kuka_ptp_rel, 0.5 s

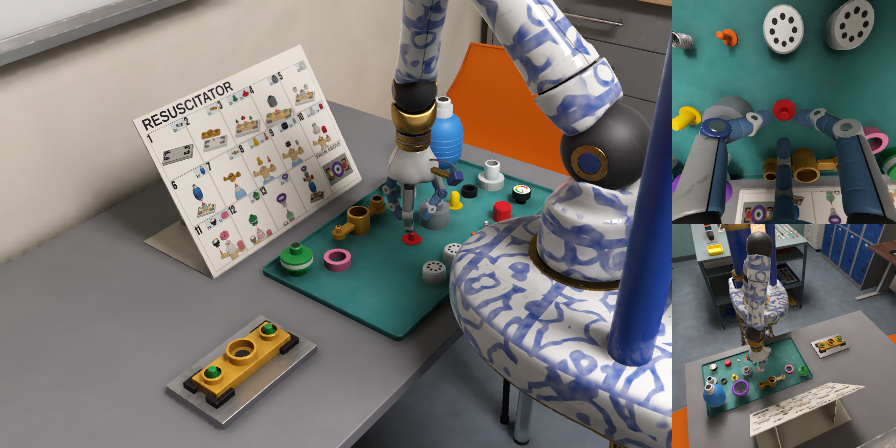R joints -1 39 -19 123 32 22 -100, 422 -104 53, 0 0 -100, 56 83 0, 34, tips 0 -26 146, 22 12 147, -22 12 146. Torso joints 522. Base. Camera -248 896 833, 54 -64 -55, -78 -63 -3

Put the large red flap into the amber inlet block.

PTP_REL {A1 0.88, A2 0.98, A3 1.02, A4 -0.13, A5 0.46, A6 -1.05, A7 -0.51}
GRIP(32.9)
SET_thumb({thumb_x 0.0, thumb_y 2.1, thumb_z 0.0})
SET_index({index_x -2.0, index_y -1.1, index_z 0.0})
SET_middle({middle_x 2.0, middle_y -1.1, middle_z 0.0})
